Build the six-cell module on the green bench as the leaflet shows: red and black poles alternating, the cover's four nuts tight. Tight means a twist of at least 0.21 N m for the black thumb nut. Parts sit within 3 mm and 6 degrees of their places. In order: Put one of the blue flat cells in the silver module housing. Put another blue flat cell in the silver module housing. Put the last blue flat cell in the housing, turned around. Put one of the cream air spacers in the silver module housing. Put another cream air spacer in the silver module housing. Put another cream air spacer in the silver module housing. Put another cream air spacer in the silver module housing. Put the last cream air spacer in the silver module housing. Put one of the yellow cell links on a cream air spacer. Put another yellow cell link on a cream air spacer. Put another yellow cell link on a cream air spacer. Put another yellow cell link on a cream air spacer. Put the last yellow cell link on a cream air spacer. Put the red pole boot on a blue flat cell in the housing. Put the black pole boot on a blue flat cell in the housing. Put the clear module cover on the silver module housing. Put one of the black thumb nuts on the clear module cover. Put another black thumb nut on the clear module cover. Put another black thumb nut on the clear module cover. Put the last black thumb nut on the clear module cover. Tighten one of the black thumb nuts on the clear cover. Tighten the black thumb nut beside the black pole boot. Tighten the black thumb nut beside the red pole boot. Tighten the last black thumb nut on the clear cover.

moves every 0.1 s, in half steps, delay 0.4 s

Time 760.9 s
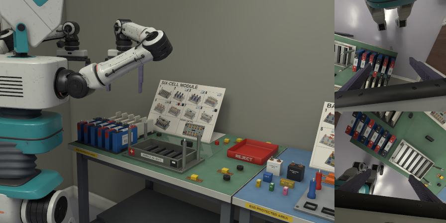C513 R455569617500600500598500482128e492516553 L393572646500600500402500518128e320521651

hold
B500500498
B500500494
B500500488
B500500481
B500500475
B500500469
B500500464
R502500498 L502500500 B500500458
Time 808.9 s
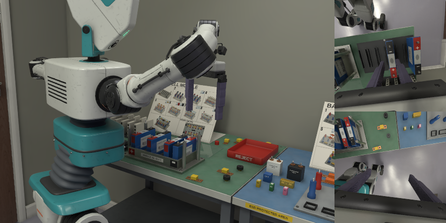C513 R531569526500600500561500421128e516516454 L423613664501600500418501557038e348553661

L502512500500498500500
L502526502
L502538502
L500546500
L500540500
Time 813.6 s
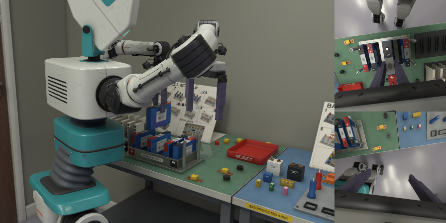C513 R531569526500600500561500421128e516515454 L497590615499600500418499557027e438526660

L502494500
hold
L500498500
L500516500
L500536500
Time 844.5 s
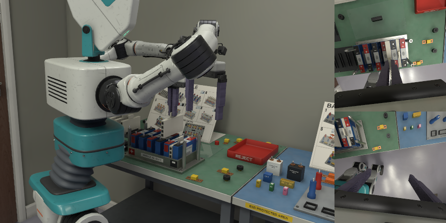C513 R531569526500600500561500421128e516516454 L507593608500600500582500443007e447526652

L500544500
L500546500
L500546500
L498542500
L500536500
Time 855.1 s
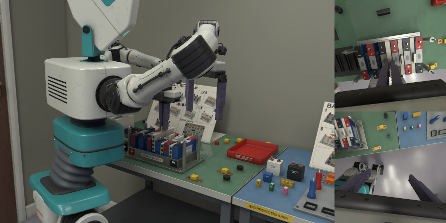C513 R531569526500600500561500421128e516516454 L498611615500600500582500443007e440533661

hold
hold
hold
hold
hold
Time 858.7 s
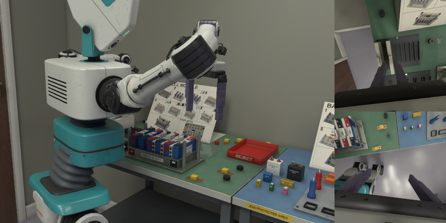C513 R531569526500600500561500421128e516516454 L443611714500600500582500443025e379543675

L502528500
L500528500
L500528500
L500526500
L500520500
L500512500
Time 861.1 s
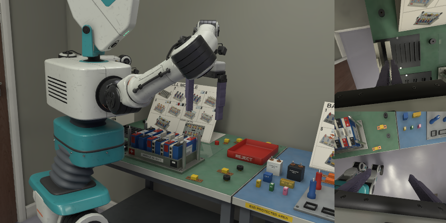C513 R531569526500600500561500421128e516516454 L443607714500600500582500443007e379542675

L537464428
L546482410500500500500
L549490402e514484499
L549490402
L549490402
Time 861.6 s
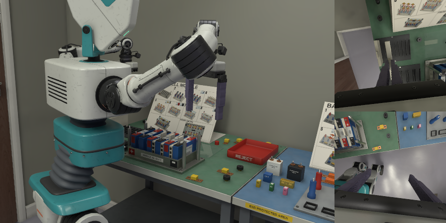C513 R531569526500600500561500421128e516516454 L450588702500600501582501443007e381537674

L549492400
L549492400
L549490402e550474496
L549490402e556470491
L549490402e562472489
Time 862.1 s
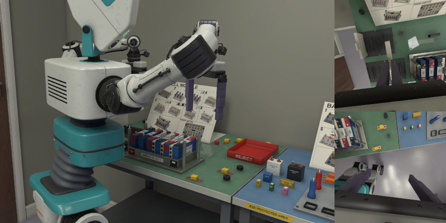C513 R531569526500600500561500421128e516516454 L462586677500600501582501443007e388532674

L549492402e565476487
L549494402e569474481
L549496402e573476476
L547500402e575476470
L546510406
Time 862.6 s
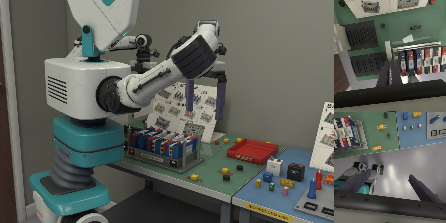C513 R531569526500600500561500421128e516516454 L475583650500600501582501443007e405525672

L542520418
L526530449
L509534482
L502522498
hold
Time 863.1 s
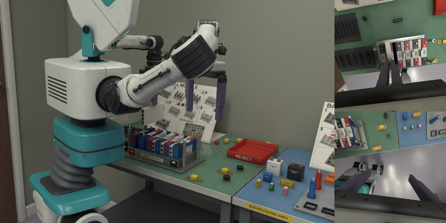C513 R531569526500600500561500421128e516516454 L488585624499600501582501443007e425519664

L500500500
hold
L500502500
L498514502
L498526502
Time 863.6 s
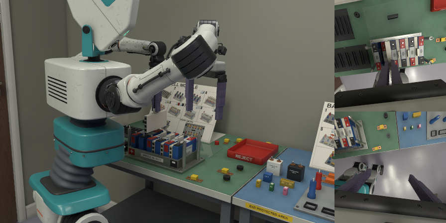C513 R531569526500600500561500421128e516516454 L489590621500600500582500443007e427521663

L500530500
L500532500
L500534500
L500538500
L500544500
L500548500
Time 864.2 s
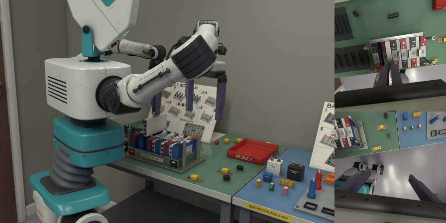C513 R531569526500600500561500421128e516516454 L489596621500600500582500443007e428524664

L500546500
L498542500
L500534500
L500530500
L500520500
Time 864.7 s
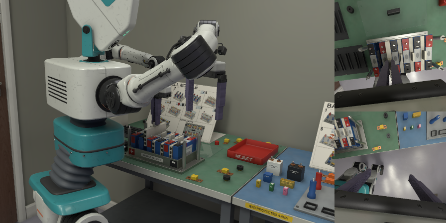C513 R531569526500600500561500421128e516516454 L489608621500600500582500443007e430530666

L500512500500500500515
L500506500
hold
hold
hold
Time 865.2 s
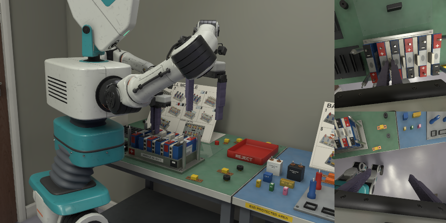C513 R531569526500600500561500421128e516516454 L489616621500600500582500443007e431533666

hold
L500500500
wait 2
L500484500
L498464502e490476498
L493440514
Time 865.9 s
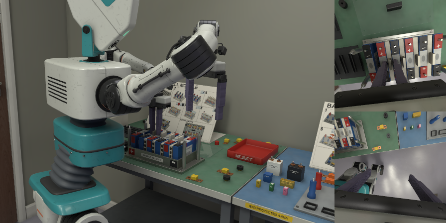C513 R531569526500600500561500421128e516516454 L489616621500600500582500443022e431533666

L483428531500500500503
L467448560
L454480582
L448502591
L448508593500500502503
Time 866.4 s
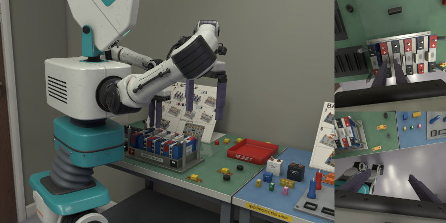C513 R531569526500600500561500421128e516516454 L487605625500600500582500443022e426528667

L448510593
L448512593e424516512
L446512593
L448508595
L448508593
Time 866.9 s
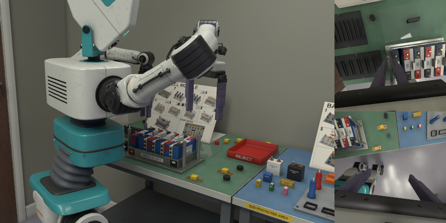C513 R531569526500600500561500421128e516516454 L474603649500600500582500443025e403532674

L448510593
L448510593
L450510592
L448510593e464510494
L448510593e470506493
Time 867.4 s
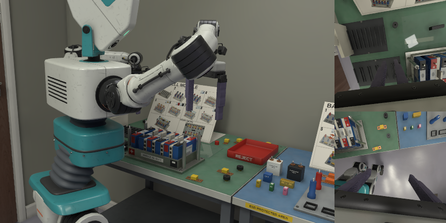C513 R531569526500600500561500421128e516516454 L459606675500600500582500443025e384538675

L450508592
L448510593
L450510590
L454508584
L465506564
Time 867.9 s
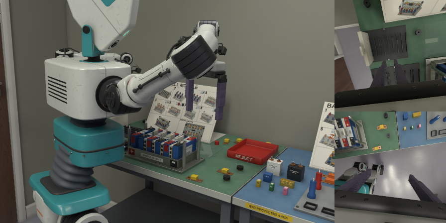C513 R531569526500600500561500421128e516516454 L445609701500600499582500443025e375542674

L478504541502500500500
L491502520
hold
hold
hold
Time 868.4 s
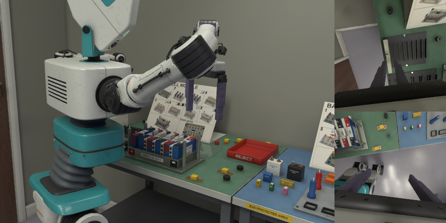C513 R531569526500600500561500421128e516516454 L434611720500600499582500443025e375544674

L502510500
L502520498
L502528498
L500528500
L500528500
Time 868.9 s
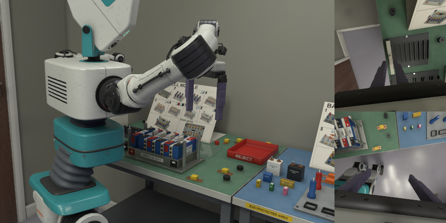C513 R531569526500600500561500421128e516516454 L434612721500600500582500443025e375544674

L500526500
L500518500
L500512500
hold
hold
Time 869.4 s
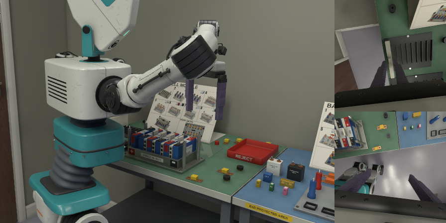C513 R531569526500600500561500421128e516516454 L434620721499600500582500443025e375546674

L500500502500500500475
hold
hold
hold
hold
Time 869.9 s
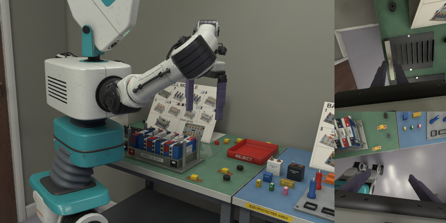C513 R531569526500600500561500421128e516516454 L434621721500600500582500443025e376546674

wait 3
L500482500
L500460498e498484498
L500432498e496478496
L500412500e502478498
L500404500e506474498
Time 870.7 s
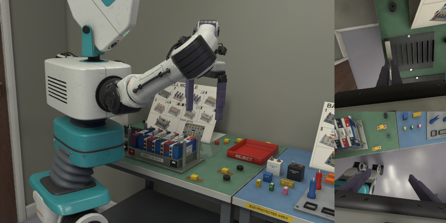C513 R531569526500600500561500421128e516516454 L434620721499600500582500443007e375546674

L504408496e510472498
L511422481e508478498
L520442461e504482498
L531466436e496488496
L540486418e494494496
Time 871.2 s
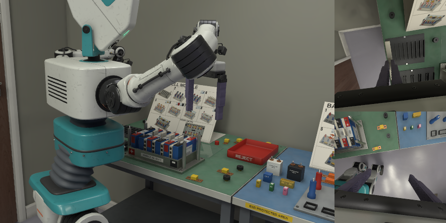C513 R531569526500600500561500421128e516516454 L434597720500600500582500443007e376539674

L544492410
L546492410
L546492410
L546494410
L546494410
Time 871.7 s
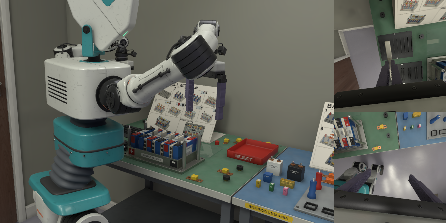C513 R531569526500600500561500421128e516516454 L443588702499600501582501443007e376536673

L546492410e530478501
L546492410e534476500
L544492410e540472498
L544494410e546474498
L546492410e554474495
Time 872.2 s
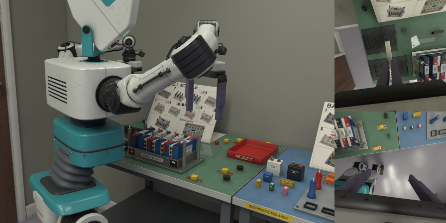C513 R531569526500600500561500421128e516516454 L456586678499600501582501443007e382533674

L546492410
L546492412
L544494410
L544498412
L540512420
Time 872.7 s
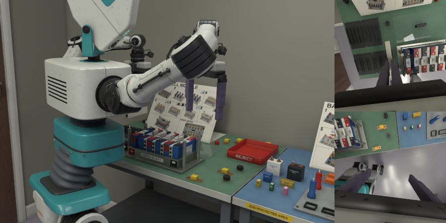C513 R531569526500600500561500421128e516516454 L469584650499600501582501443007e397525672

L535524430e555488481
L520530457e533496488
L507530486
L500520498
hold
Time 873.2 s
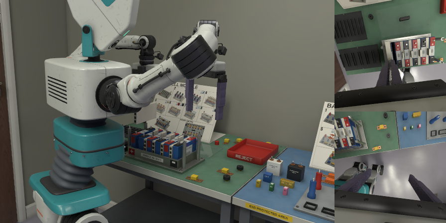C513 R531569526500600500561500421128e516516454 L479586630499600500582501443007e415519667

hold
hold
L500512502
L500526502
L500532502
L500532500500500498500
